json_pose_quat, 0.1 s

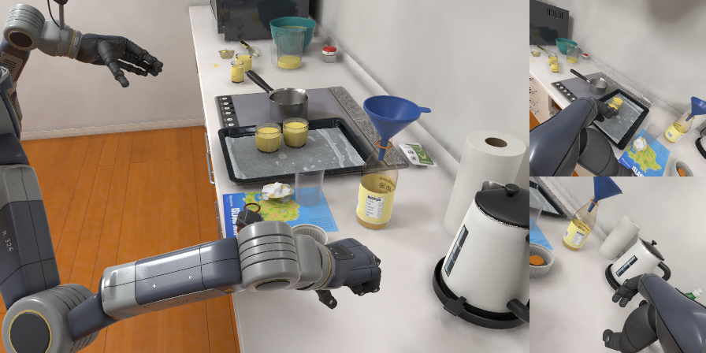R 329 -686 142, 24 -8 -97, 91 -33 25, 44, tips 15 17 124, 24 76 125, 6 76 125, -10 40 66, -22 39 59. L 470 -108 330, 15 -81 -57, -98 -17 -1, 96, tips 16 12 123, 21 -101 126, 4 -106 125, -13 -107 121, -28 -101 104. Camera -144 -864 678, 68 48 -55, 57 -82 -1
{"right": {"position": [0.329, -0.686, 0.142], "rotation": [0.100, 0.812, 0.570, 0.075], "gripper": 0.044, "thumb": [0.015, 0.017, 0.124], "index": [0.024, 0.076, 0.125], "middle": [0.006, 0.076, 0.125], "ring": [-0.010, 0.040, 0.066], "little": [-0.022, 0.039, 0.059]}, "left": {"position": [0.470, -0.108, 0.330], "rotation": [0.295, 0.679, -0.570, 0.356], "gripper": 0.096, "thumb": [0.016, 0.012, 0.123], "index": [0.021, -0.101, 0.126], "middle": [0.004, -0.106, 0.125], "ring": [-0.013, -0.107, 0.121], "little": [-0.028, -0.101, 0.104]}}

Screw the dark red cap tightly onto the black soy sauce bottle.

{"right": {"position": [0.295, -0.684, 0.095], "rotation": [0.045, 0.785, 0.618, 0.029], "little": [-0.021, 0.039, 0.059]}, "left": {"position": [0.470, -0.107, 0.330], "thumb": [0.015, 0.011, 0.123], "index": [0.021, -0.105, 0.124], "little": [-0.028, -0.104, 0.103]}}
